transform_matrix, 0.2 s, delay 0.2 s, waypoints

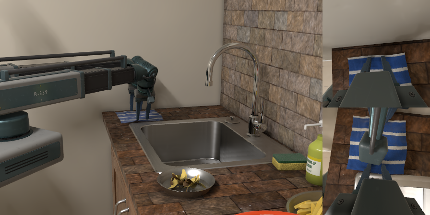R 729 -184 25, 30 31 -90, 71 -71 -1, 30. L 841 -71 24, 30 30 -91, 70 -71 0, 30. Camera -650 -1119 486, 83 50 -25, 52 -85 0
right matrix: 0.641 0.707 0.299 0.729 0.637 -0.707 0.306 -0.184 0.427 -0.005 -0.904 0.025; gripper: 0.030
left matrix: 0.643 0.704 0.302 0.841 0.637 -0.711 0.299 -0.071 0.425 0.001 -0.905 0.024; gripper: 0.030

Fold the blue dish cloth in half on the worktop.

right matrix: 0.665 0.707 0.241 0.730 0.662 -0.707 0.247 -0.184 0.345 -0.005 -0.939 0.016
left matrix: 0.666 0.704 0.245 0.843 0.663 -0.710 0.238 -0.070 0.342 0.003 -0.940 0.016
